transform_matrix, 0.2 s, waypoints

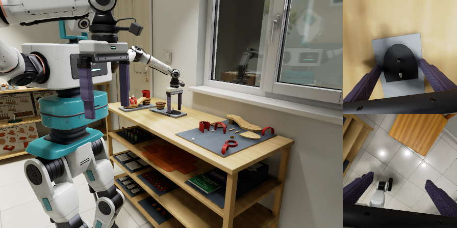R 459 -276 319, 0 0 -100, 0 -100 0, 128. L 208 726 42, 0 0 -100, -33 -94 0, 97. Base. Camera 851 -740 472, -40 87 -28, 91 42 1
right matrix: 1.000 0.000 0.000 0.459 0.000 -1.000 0.000 -0.276 0.000 0.000 -1.000 0.319; gripper: 0.128
left matrix: 0.945 -0.328 0.001 0.208 -0.328 -0.945 0.000 0.726 0.001 0.000 -1.000 0.042; gripper: 0.097
base: 0.000 0.000 0.000

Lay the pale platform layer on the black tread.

left matrix: 0.945 -0.327 0.002 0.208 -0.327 -0.945 -0.001 0.726 0.002 0.000 -1.000 0.069
